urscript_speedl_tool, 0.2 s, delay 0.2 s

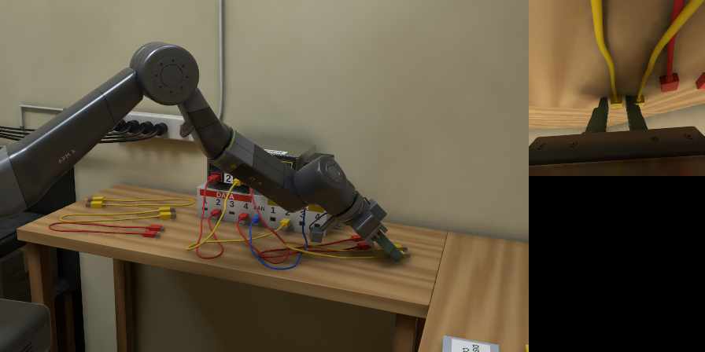R 275 478 1152, 71 70 11, -16 0 99, 26. Camera 494, 1 27 96, 100 -2 0

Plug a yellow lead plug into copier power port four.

speedl(in_tool([0.000, 0.000, 0.000, 0.00, 0.00, 0.00]), a=5)
rq_move(255)
